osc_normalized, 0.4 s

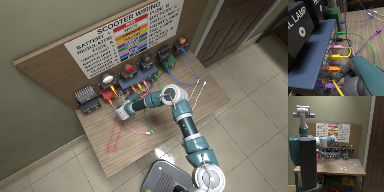R 579 -415 56, 63 -30 -71, -59 -79 -18, 0, tips 11 37 124, 16 57 126, 7 46 62, -10 43 56, -22 42 51. Base. Camera 289 -115 1127, 17 -29 -94, -87 -49 0

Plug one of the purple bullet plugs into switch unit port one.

[0.032, -0.005, 0.007, 0.008, 0.003, -0.068, 1.00, 0.000, 0.000, 0.000, 0.000, 0.000, 0.000, 0.000, 0.000, 0.000, 0.000, 0.000, 0.000, 0.000, 0.000, 0.000, 0.000, 0.000, 0.000]
